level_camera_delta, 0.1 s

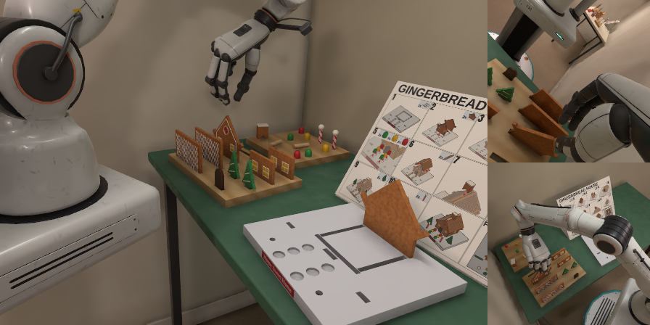R -28 203 987, -14 97 21, -84 -1 -54, 19, tips 21 46 177, 34 87 178, 9 87 178, -14 57 94, -30 55 84. Base. Camera 1181, 1 37 93, 100 -3 0

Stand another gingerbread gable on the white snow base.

R484512523502500500501t500500500i500499500m500500500r500500500l500500500 B500500500
